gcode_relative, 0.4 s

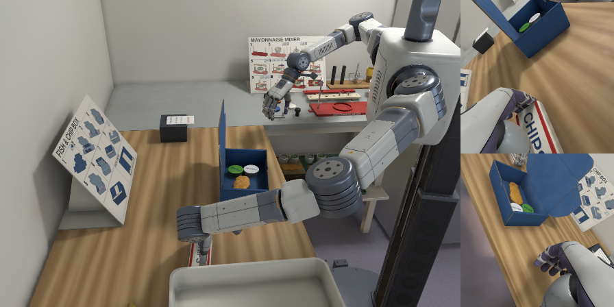R 420 -302 127, 1 0 -100, 64 76 0, 66, tips 15 6 124, 21 88 126, 4 88 126, -12 88 121, -28 90 109. L 566 402 20, 0 0 -100, -16 99 0, 96, tips 15 15 121, 21 -109 123, 4 -106 125, -13 -106 121, -27 -99 105. Base. Camera 368 1148 797, 15 -85 -51, -98 -18 1

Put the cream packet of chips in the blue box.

T2 G91 G1 X-0.1 Y0.6 Z22.5 A0.2 B0.0 C0.0 S92.5
